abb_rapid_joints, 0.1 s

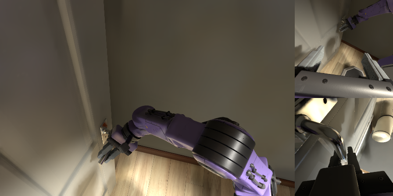R joints 148 -11 -27 122 116 -68 17, 518 -269 1015, 55 47 -69, -82 16 -55, 20. L joints 147 54 78 110 124 73 -30, 397 56 1331, 23 -72 -66, -94 -33 3, 94. Torso joints 761. Camera 387 -11 1784, 4 -58 -82, -97 -20 10
T_ROB_R: MoveAbsJ [148.0,-11.0,-27.2,122.3,115.9,-68.2,17.2], vmax, fine, tool0;
T_ROB_R: g_MoveTo 20.1;
T_ROB_L: MoveAbsJ [147.2,53.8,77.6,110.5,123.6,72.9,-30.2], vmax, fine, tool0;
T_ROB_L: g_MoveTo 94.0;
Set_torso [760.6];

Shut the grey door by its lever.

T_ROB_R: MoveAbsJ [148.0,-11.0,-27.2,122.4,115.8,-68.2,17.1], vmax, fine, tool0;
T_ROB_R: g_MoveTo 0.1;
